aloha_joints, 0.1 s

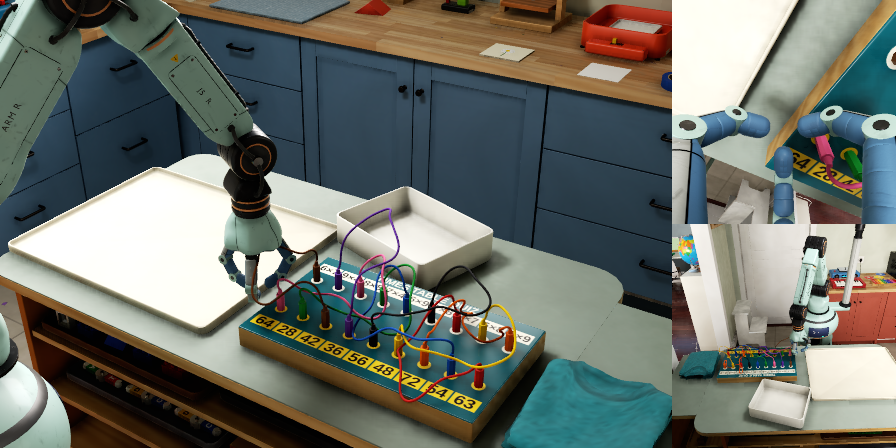R joints 24 23 117 8 31 57, 373 -171 861, 0 1 -100, 5 -100 0, 28, tips 0 -22 132, 19 11 133, -19 10 133. Torso joints 248. Base. Camera -552 -984 1669, 71 50 -49, 57 -82 -2
[0.411, 0.409, 2.050, 0.137, 0.539, 0.993, 0.19, 0.000, -0.022, 0.132, 0.019, 0.011, 0.133, -0.019, 0.010, 0.133, 0.248, 0.000, 0.000, 0.000]

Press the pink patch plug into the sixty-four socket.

[0.410, 0.409, 2.049, 0.133, 0.539, 0.997, 0.20, 0.000, -0.021, 0.133, 0.019, 0.011, 0.133, -0.019, 0.010, 0.133, 0.248, 0.000, 0.000, 0.000]
